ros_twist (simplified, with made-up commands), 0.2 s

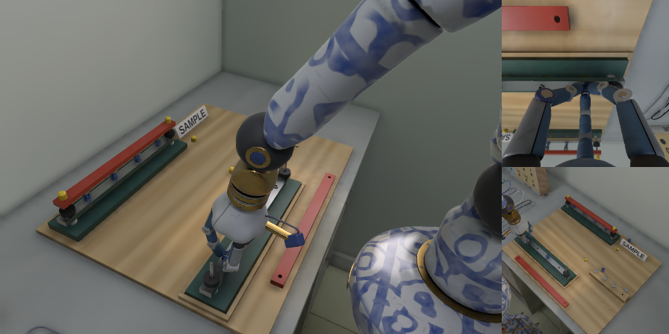R 430 134 71, 19 0 -98, 48 87 9, 10, tips 0 -13 146, 11 7 146, -11 6 147. Base. Camera 246 485 564, 32 -73 -61, -89 -44 6

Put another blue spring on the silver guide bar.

twist: {linear: {x: 0.000, y: 0.000, z: 0.000}, angular: {x: 0.00, y: 0.00, z: 0.00}}
gripper: {position: 0.000}
thumb: {thumb_x: 0.000, thumb_y: 0.000, thumb_z: 0.000}
index: {index_x: 0.005, index_y: 0.002, index_z: 0.001}
middle: {middle_x: 0.000, middle_y: 0.000, middle_z: 0.000}
cmd_vel: {linear: {x: 0.000, y: 0.000}, angular: {z: 0.00}}
